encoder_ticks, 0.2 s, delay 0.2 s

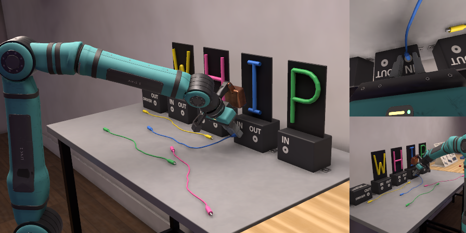R joints 20 -1 110 34 43 -57, 732 -153 52, 61 19 -77, -30 95 0, 26. Camera 108 -1462 579, 29 91 -30, 94 -32 -6
2276,2033,3296,2440,2541,1399,26

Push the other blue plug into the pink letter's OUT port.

2295,1996,3295,2470,2641,1303,29
